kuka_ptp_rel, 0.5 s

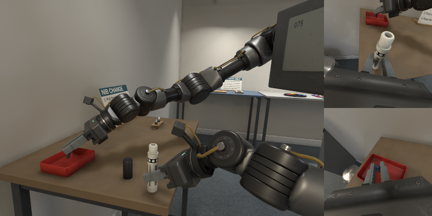R joints 55 3 -51 44 -11 -32 -131, 826 -60 56, 80 22 -56, 26 -96 0, 14. L joints 14 15 -22 105 -35 -42 -146, 578 81 43, 69 -53 -49, -61 -80 0, 24. Torso joints 741. Base. Camera 610 534 300, -11 -98 -19, -99 10 3

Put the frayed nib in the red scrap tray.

R: PTP_REL {A1 -0.50, A2 -0.44, A3 -0.82, A4 -2.25, A5 1.16, A6 2.22, A7 -0.23}
R: GRIP(32.0)
L: GRIP(0.2)
